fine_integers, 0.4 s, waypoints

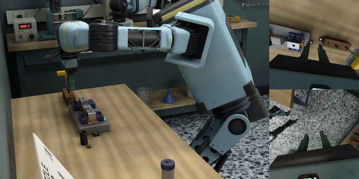R 441 -257 165, 0 -1 -100, 91 -42 0, 39. L 520 262 102, 0 0 -100, 52 -86 0, 28. Base. Camera -73 1671 587, 21 -92 -32, -98 -21 -4
44138,-25684,16485,26446,16855,-45,3874,51999,26187,10247,-30258,-8398,-3,2781,0,0,0

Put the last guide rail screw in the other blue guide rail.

44167,-25690,16490,26451,16859,-40,3874,56819,17876,9979,-30279,-8404,-41,2781,5,9,3
